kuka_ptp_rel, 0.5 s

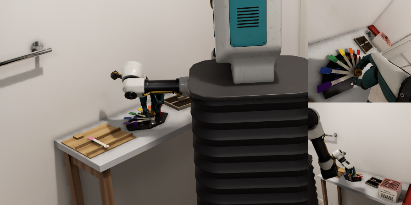R joints 3 12 88 -21 -108 113, 323 -413 52, 0 0 -100, -50 -87 0, 32, tips 15 23 124, 24 70 125, 6 71 126, -10 40 62, -22 40 56. Torso joints 445. Base. Camera 81 1389 840, 12 -92 -38, -99 -9 -9

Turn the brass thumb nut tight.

PTP_REL {A1 -17.37, A2 5.56, A3 15.82, A4 2.58, A5 29.11, A6 -36.43}
GRIP(31.8)
SET_index({index_x 0.0, index_y -0.3, index_z 1.0})
SET_ring({ring_x 0.0, ring_y -0.3, ring_z 1.2})
SET_little({little_x 0.4, little_y -0.9, little_z 1.6})
